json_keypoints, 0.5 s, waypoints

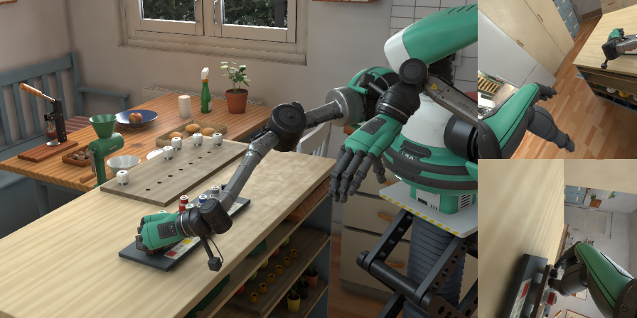R 715 -245 56, -2 -85 -52, 100 -4 3, 11, tips 15 27 125, 15 64 126, 7 44 67, -10 41 60, -22 40 54. L 443 171 298, 0 0 -100, -100 0 0, 96, tips 15 12 123, 21 -106 124, 4 -106 125, -13 -107 122, -28 -104 102. Base. Camera 1123 884 747, -47 -80 -38, -86 52 -2
{"right": {"points": [716.8, -143.3, 119.4, 699.2, -244.9, 56.0, 730.5, -246.1, 56.9], "thumb": [15.2, 27.3, 124.9], "index": [15.1, 63.6, 125.8], "middle": [6.5, 43.7, 66.9], "ring": [-10.3, 41.1, 59.9], "little": [-21.7, 40.2, 54.4]}, "left": {"points": [443.2, 170.7, 417.8, 385.1, 170.7, 297.8, 501.1, 170.7, 297.7], "thumb": [15.1, 12.0, 123.1], "index": [21.1, -105.7, 124.2], "middle": [4.0, -106.2, 125.3], "ring": [-12.5, -106.9, 121.5], "little": [-28.1, -104.4, 102.2]}, "base": [0.0, 0.0, 0.000]}

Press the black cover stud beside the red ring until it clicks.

{"right": {"points": [717.9, -123.6, 159.0, 697.8, -225.1, 95.5, 734.1, -226.5, 96.6], "thumb": [15.2, 25.3, 124.9], "index": [14.8, 67.9, 125.9], "middle": [6.6, 44.3, 72.4], "ring": [-10.2, 40.0, 66.2], "little": [-22.0, 40.2, 58.5]}, "base": [0.0, -0.1, 0.000]}
